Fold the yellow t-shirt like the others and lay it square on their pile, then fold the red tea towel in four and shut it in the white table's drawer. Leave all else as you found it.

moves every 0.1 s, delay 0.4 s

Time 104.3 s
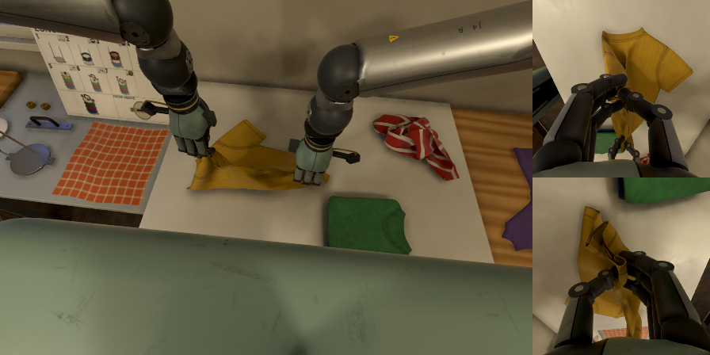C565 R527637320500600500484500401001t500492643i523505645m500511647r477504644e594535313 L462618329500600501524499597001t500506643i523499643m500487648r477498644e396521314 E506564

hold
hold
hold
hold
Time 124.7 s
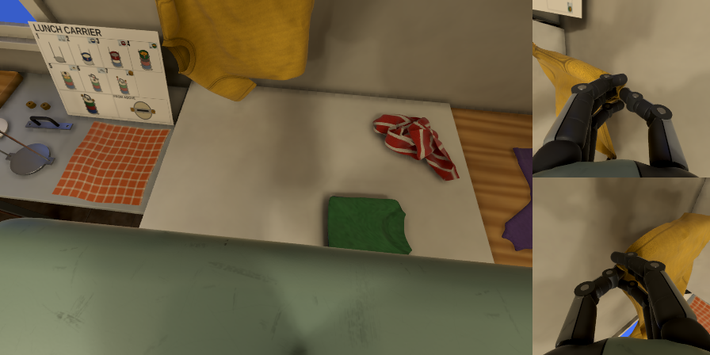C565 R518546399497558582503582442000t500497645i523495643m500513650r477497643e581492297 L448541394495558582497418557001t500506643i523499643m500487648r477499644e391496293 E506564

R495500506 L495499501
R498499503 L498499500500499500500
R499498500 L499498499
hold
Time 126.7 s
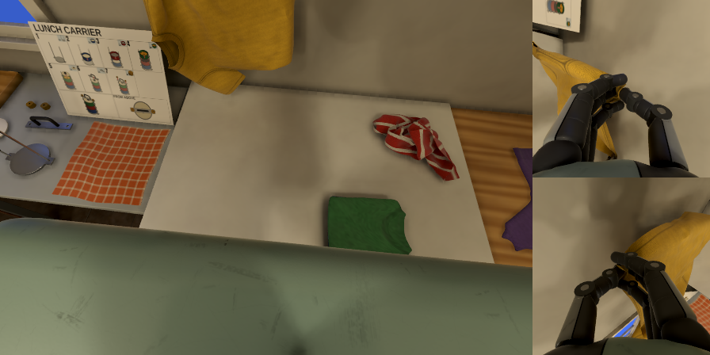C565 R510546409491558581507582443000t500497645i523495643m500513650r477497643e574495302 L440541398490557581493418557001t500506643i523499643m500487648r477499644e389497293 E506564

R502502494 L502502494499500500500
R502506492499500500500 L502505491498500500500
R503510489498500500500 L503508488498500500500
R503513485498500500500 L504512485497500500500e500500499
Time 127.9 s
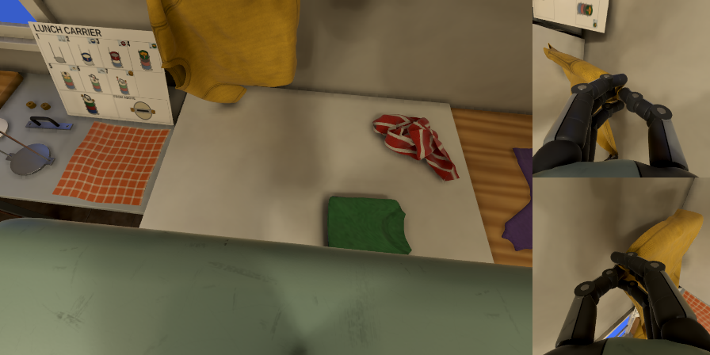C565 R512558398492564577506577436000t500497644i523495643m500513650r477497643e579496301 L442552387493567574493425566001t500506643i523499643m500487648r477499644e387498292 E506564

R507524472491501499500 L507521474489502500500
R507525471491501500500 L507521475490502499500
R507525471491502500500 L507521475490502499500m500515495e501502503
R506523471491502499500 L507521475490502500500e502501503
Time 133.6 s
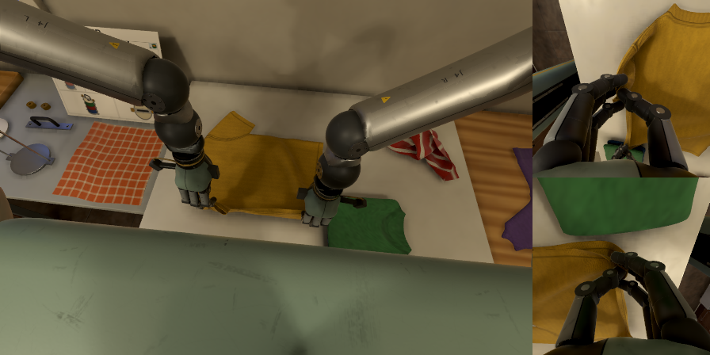C565 R533653297499600492489492401000t500498644i523495643m500513651r477497643e593540313 L462639305498598481520519596000t500504642i523500643m500486649r477500644e399531319 E506564

R502500508490500501500 L502501515494503500500
R502501508490500501500 L501504515493503499500
R501502508490500501500 L501508515493503499500
R501502507490500500500 L501510516493503500500
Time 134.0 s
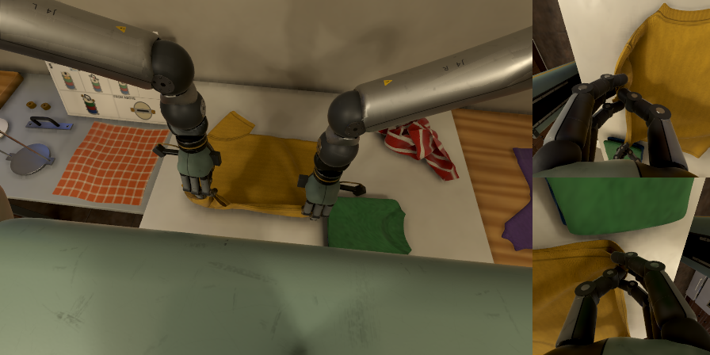C565 R533652301498597477489477403000t500498644i523495643m500513651r477497643e596540312 L462637311498597474522526594000t500504642i523500643m500486649r477500644e401530320 E506564

R502503507491501500500 L501512517493503500500
R502504507491501501500 L501513516494503499500
R501504506490500501500 L501513515494504499500
R501504506490500501500 L501513513494504499500
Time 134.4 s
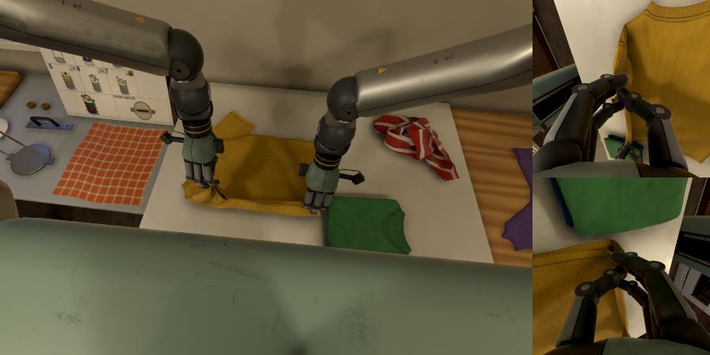C565 R533653305496592462489462408000t500498644i523495643m500513651r477497643e594542313 L463639318497593464527535590000t500503642i523500643m500486649r477500644e405532322 E506564

R501504506491500501500 L501512513494503499500
R501505506491500501500 L501513513495503499500
R502506505491500501500 L501514512495503499500
R501506505491499501500 L501515511495503499500
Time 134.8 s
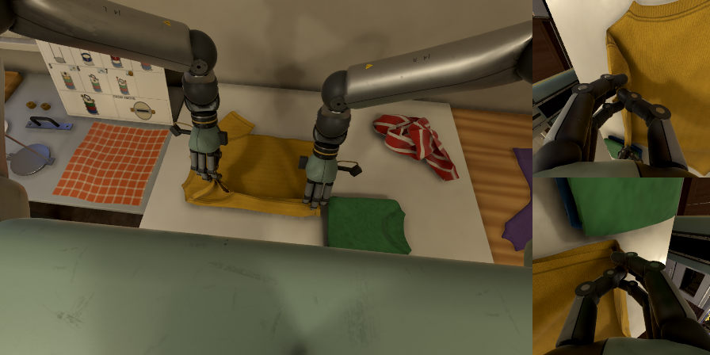C565 R534654307495586448488448415000t500498644i523495643m500513651r477497643e590545315 L463645325496589455531544584000t500503642i523500643m500486649r477500644e413536326 E506564

R501506504492499500500e476515505 L501514510495502499500
R501505504493500500500e480517503 L500513509496502499500e527512504
R501504502494500501500e482514502 L500510507497502499500
R501503501496500501500e483508503 L501508505498502499500
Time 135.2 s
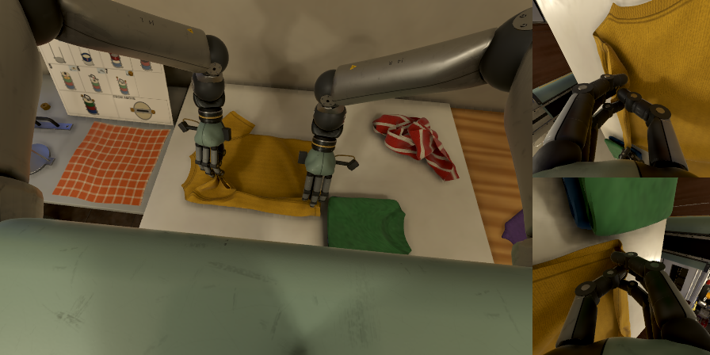C565 R534656310493577437489437424000t500498644i523495643m500514651r477497643e583549317 L464651331495585447536551578000t500503642i523500643m500486649r477500644e423541330 E506564

R500502500497500500500e484505503 L500506502498501499500
R500501500 L500504501
R500500499499500500500 L500501500
hold
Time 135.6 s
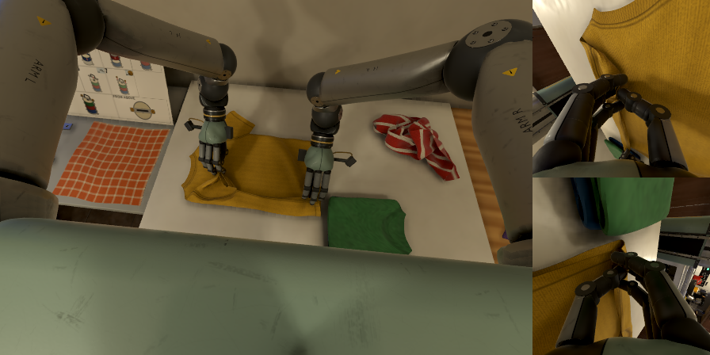C565 R534658312493570428490428431000t500498644i523495643m500514651r477497643e575555318 L464656335494581442540555573000t500503642i523500643m500486650r477500644e433546331 E506564

L500499498500501500500
hold
hold
R500499499 L500499499
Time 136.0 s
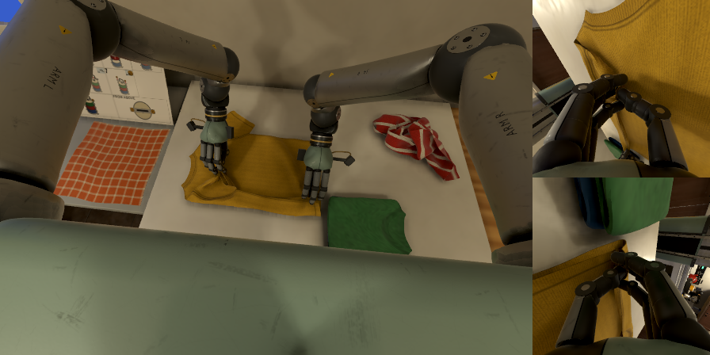C565 R534659313493567426490426434000t500498644i523495643m500514651r477497643e571556319 L464658336495580440541557572000t500503642i523500643m500486650r477500644e436548331 E506564

hold
hold
R500500499 L500499500
R501500501 L501499501
R501500503 L502500503
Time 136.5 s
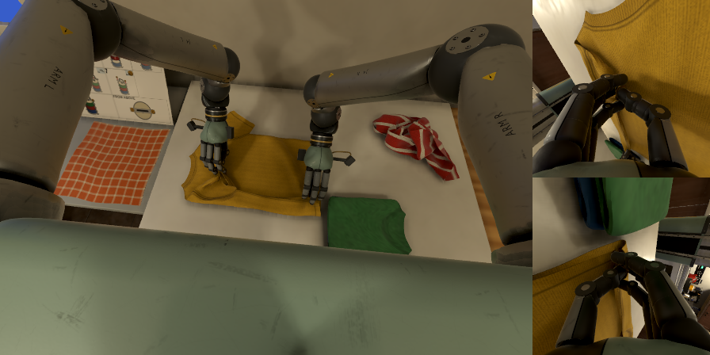C565 R534659313493567426490426434000t500498644i523495643m500514651r477497643e571556319 L464658337494580440541557571000t500503642i523500643m500486650r477500644e436548332 E506564

R501500504 L502500506501501499500
R501500505 L502500507
R501500505 L503500507
R502500504 L503500506501501500500e510509499
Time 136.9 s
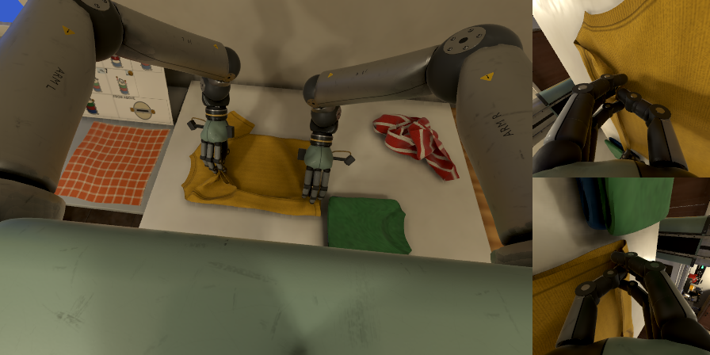C565 R535659313493567426490426434000t500498644i523495643m500514651r477497643e571556319 L464658337494580440542557571000t500503642i523500643m500486650r477500644e437548332 E506564

R502500504 L503500506502501499500e506510501
R501500505 L502501506e508507500
R501500504 L502500506
R501500503 L502500504501501500500
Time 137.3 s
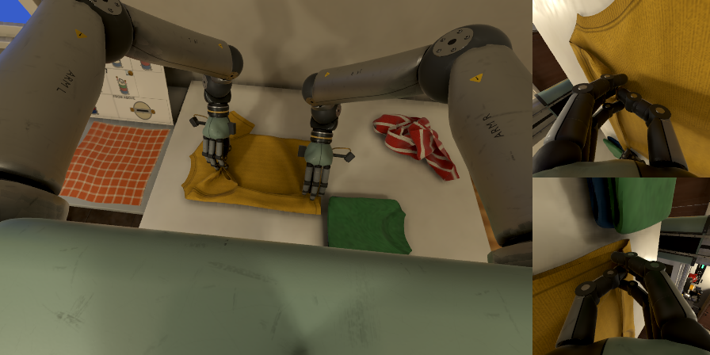C565 R535659316493567426490426434000t500498644i523495643m500514651r477497643e568557319 L465659341494580441543555571000t500503642i523500643m500486650r477500644e440549332 E506564

L502499502
R501499499
L500499499
hold
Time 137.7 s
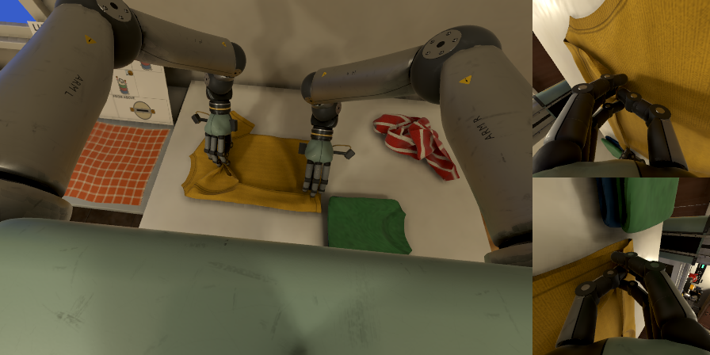C565 R536660319493567426490426434000t500498644i523495643m500514651r477497643e565557320 L466659344495581442544554572000t500503642i523500643m500486650r477500644e442551332 E506564

hold
hold
hold
hold
hold
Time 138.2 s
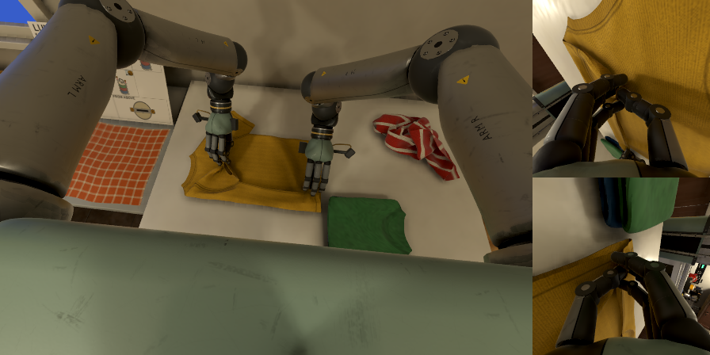C565 R536660319493567426490426434000t500498644i523495643m500514651r477497643e564557320 L467659345494582443544554572000t500503642i523500643m500486650r477500644e443552332 E506564

Rt500506495i500504501m500485493r500504501 Lt500497498i500497501m500512495r500496501
R500499499t500490500i500518504m500499496r500517503 Lt500511502i500485503m500500497r500485503
Rt500476501i500527504m500513497r500523503 Lt500524503i500478503m500489497r500475503
Rt500474502i500521502m500513497r500526502 Lt500526503m500485498r500480502
Rt500478501i500518500m500514498r500519501 Li500484501r500484500
Rt500488500i500511500m500507499 Lt500510500m500493500
Lt500504500m500498500
hold
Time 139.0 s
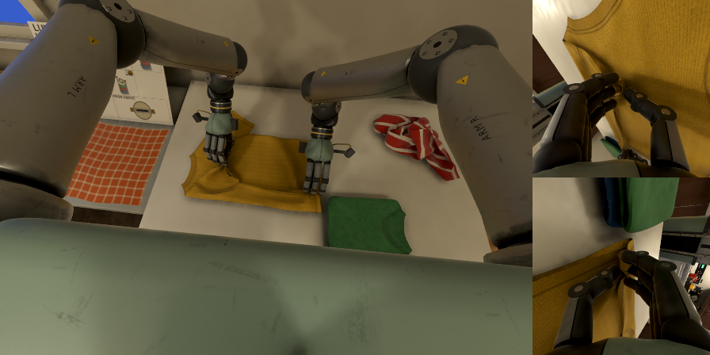C565 R536660319493567426490426434015t500486644i523514647m500518648r477514646e564557320 L467659345494582443544554572018t500516644i523484646m500481647r477483647e443552332 E506564

Rt500496501
hold
Rt500496501 L500499499
hold
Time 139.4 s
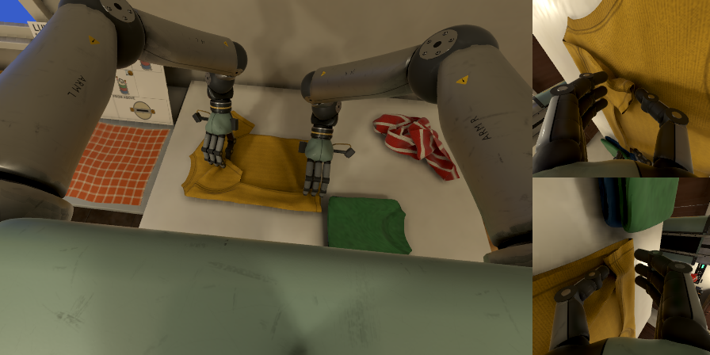C565 R535659319493567426490426434038t500472644i523528647m500528646r477528647e564557320 L467659345494582443544554572041t500530645i523472647m500472647r477472646e443552332 E506564

R501499499t500495501
hold
R500499498t500495501 L500498499
R500499498t500495501
hold
R500499499
hold
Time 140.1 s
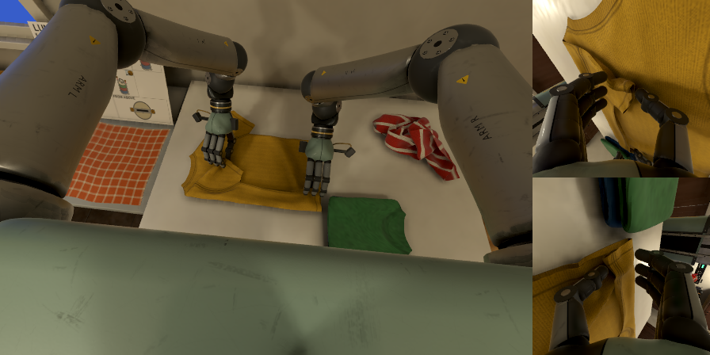C565 R536659320493567426490426434039t500471645i523528647m500528646r477529647e564557320 L466659345494582443544554572041t500530645i523472647m500472647r477471646e443552332 E506564

hold
R500499498t500496501 L500498499
R500498498
hold
R501499499
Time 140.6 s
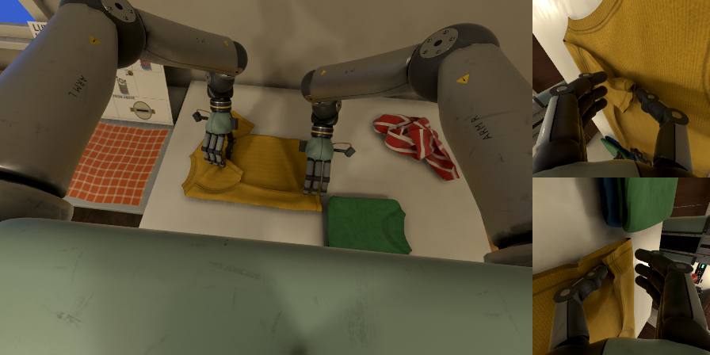C565 R536659320493567426490426434041t500470645i523528647m500528646r477529647e564556320 L466659345494582443544554572041t500530645i523472647m500472647r477471646e443551332 E506564

hold
Rt500498500
R500499498
Rt500499500
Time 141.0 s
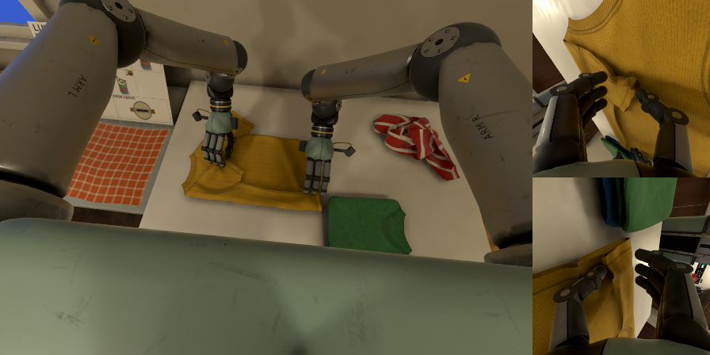C565 R536658320493567426490426434042t500468646i523528647m500528646r477529647e564556320 L466659345494582443544554572041t500530645i523472647m500472647r477471646e444551332 E506564

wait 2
Rt500500499
R500499497
Rt500501500
Rt500501500
hold
Rt500501500
hold
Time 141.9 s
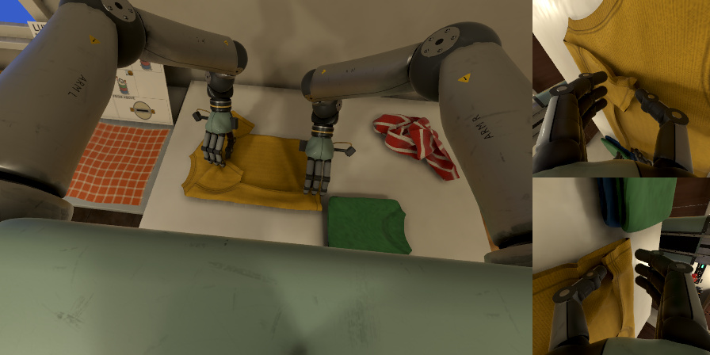C565 R536658320493567426490426434042t500468645i523528647m500528646r477529647e564556320 L466659345494582443544554572041t500530645i523472647m500472647r477471646e444551332 E506564

R500499499 L500498499501500500500
R500498501501499500500 L501497499
R500496502502499500500 L501496500502500499500
R501495503503500500500 L502495501504500499500
R501494505504501500500 L502493502505500500500
R501493507505500500500 L503492503505500500500
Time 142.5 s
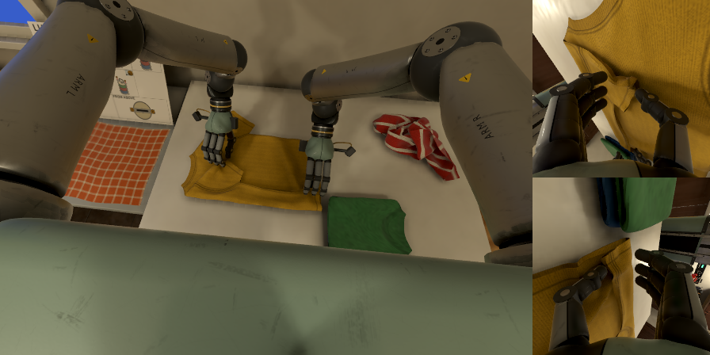C565 R536658320493567426490426433041t500469645i523528647m500528646r477529647e564556320 L467658345494582443544553572041t500530645i523472647m500472647r477471646e443551332 E506564

R502492509505500499500 L503492506506500499500
R502492511506500499500 L503492508507500499500
R501492512508500499500 L502492510508501499500
R501493512510500499500 L502492511509502499500
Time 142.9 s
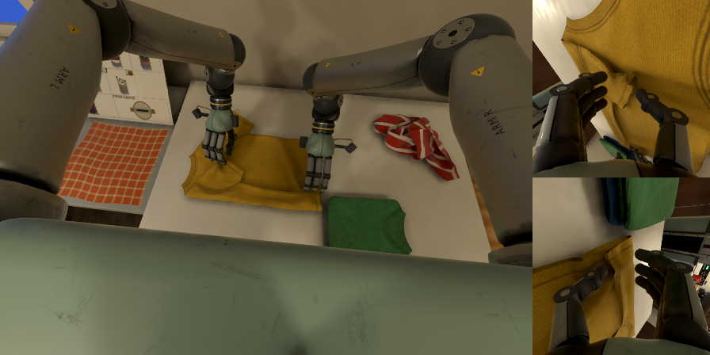C565 R536656323493571430490429430041t500470645i523528647m500528646r477529647e566554320 L467656347495585448545548575041t500530645i523472647m500472647r477471646e440548332 E506564

R502493513512500499500 L502493513510502499500
R502493515513500499500 L503493516510503498500e491497500
R503493515514500499500 L502493519511503497500e489499499
R502493516514500499500 L501494521511503498500e494499499
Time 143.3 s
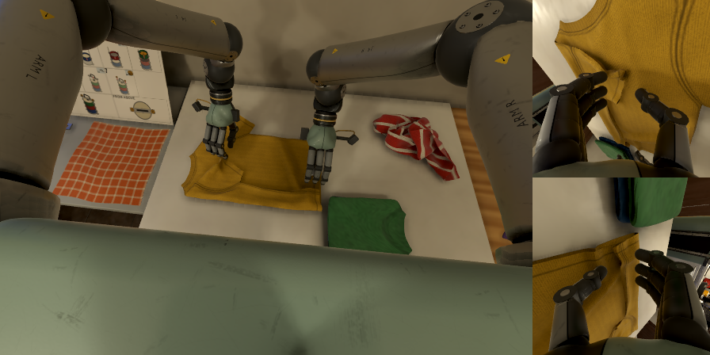C565 R537654328494578438489437423041t500470645i523528647m500528646r477529647e570549320 L469653352496591458546539579041t500530645i523472647m500472647r477471646e435544331 E506564

R502494517515501499500 L502494523512503498500
R503495517514501498500 L503495522511503498500
R503496516513500498500 L503496521510504498500
R503499516512500499500 L502499521509504499500
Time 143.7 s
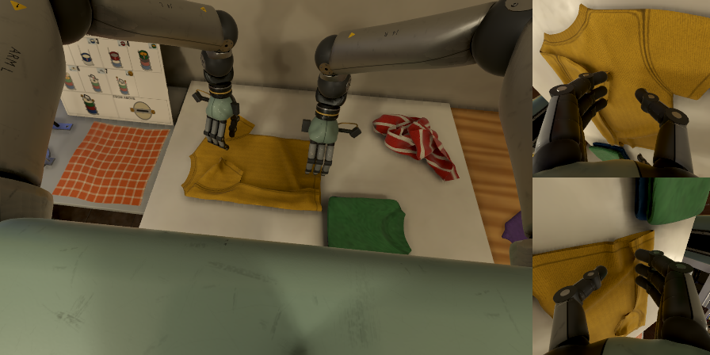C565 R538652336496589454489454412041t500470645i523528647m500528646r477529647e577544318 L469651360497596473550525583041t500530645i523472647m500472647r477471646e430542331 E506564

R503501516511500499500 L501502520506503499500e506507502
R503504516509501499500 L502504519504503499500e510513502
R503507516509501499500 L502507520504503500500e513514503
R503508515508500499500 L501508519503503500500
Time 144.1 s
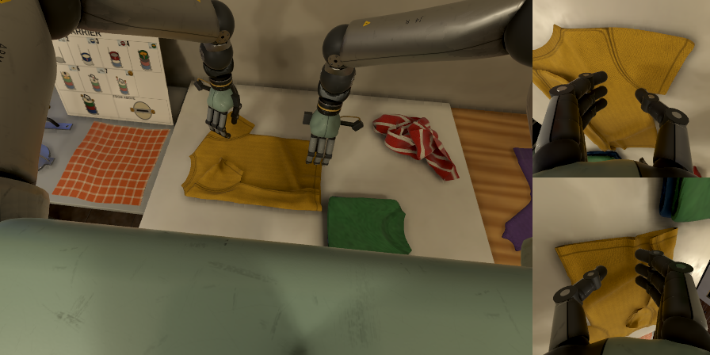C565 R539650344498596473488473404041t500470645i523528647m500528646r477529647e583539317 L471649371499599488556511582041t500530645i523472647m500472647r477471646e428539330 E506564

R503507513508500500500 L501508517503503500500
R503508511507500500500 L501509514503503500500
R502507509505500499500 L501507511503502500500e510516501
R501505507504500499500 L501505508502502500500
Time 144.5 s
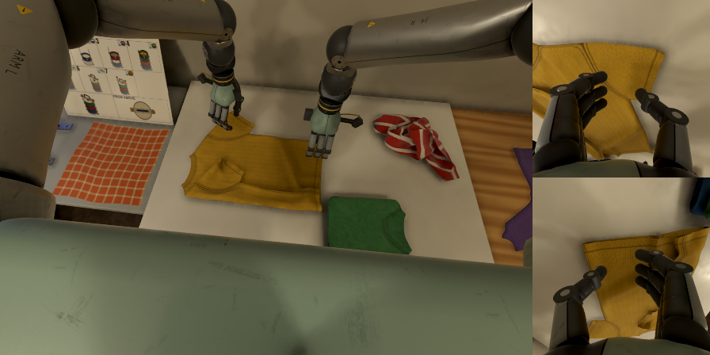C565 R540652352499599487487487402041t500470645i523528647m500528646r477529647e585539316 L471652380499600494559505580041t500530645i523472647m500472647r477471646e431543331 E506564

R500504505503501500500 L499504505
R500502502503501500500 L500502503
R501500500 L500501500501500500500
L500499499
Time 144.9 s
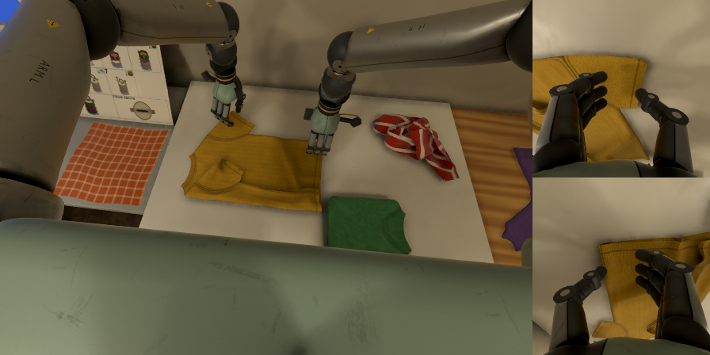C565 R541656357500600495487495401041t500470645i523528647m500528646r477529647e585541316 L472656386499600498562503578041t500530645i523472647m500472647r477471646e436548332 E506564

R500499499
hold
hold
R500502498 L500501498
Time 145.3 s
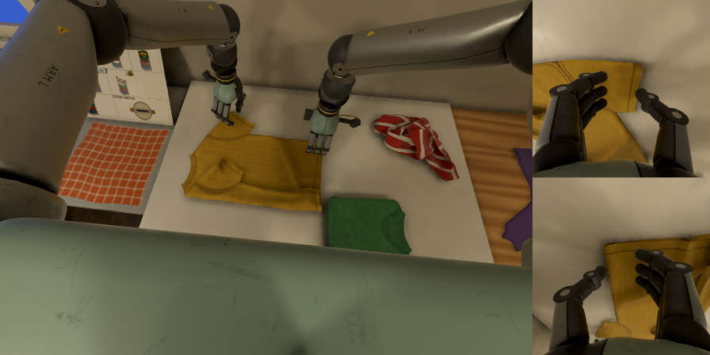C565 R541657358500600498486498401041t500470645i523528647m500528646r477529647e585541316 L471657388499600498563502578041t500530645i523472647m500472647r477471646e437550331 E506564

R500504497 L501504497
R501506497e500512500 L502506497
R501507497e503514500 L502507497
R502508496 L502508497
R501507496 L502508497
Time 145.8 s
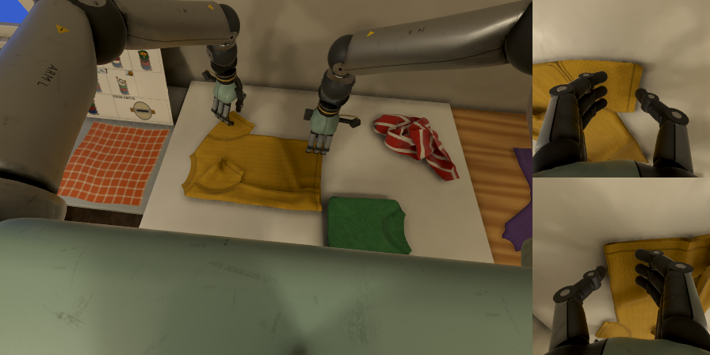C565 R541657358500600498486498401041t500470645i523528647m500528646r477529647e585542316 L472657388499600499563502578041t500530645i523472647m500472647r477471646e437550332 E506564

R501506496 L501507496500500499500
R500504497 L501504497
R500502498
hold
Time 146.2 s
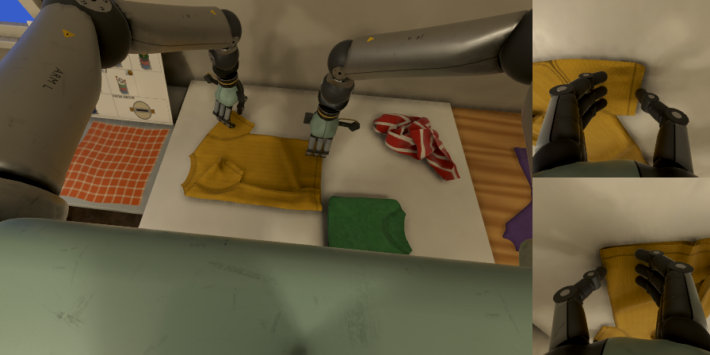C565 R541660357500600498486498401041t500470645i523528647m500528646r477529647e587545316 L473660387499600499563502578041t500530645i523472647m500472647r477471646e438552331 E506564

hold
hold
hold
R500501499 L499501499
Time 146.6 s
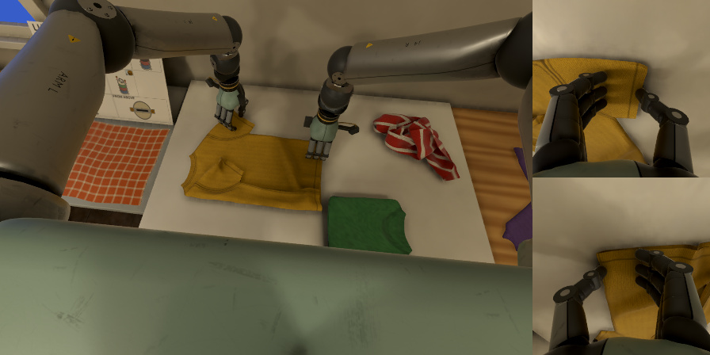C565 R542662356500600498486498401041t500470645i523528647m500528646r477529647e587547316 L473662387500600498563501578041t500530645i523472647m500472647r477471646e439553331 E506564

R500503499 L499504499
R500504499 L500505498501500501500
R500504499 L499505498
R500504499
L499504498
Ri500501501
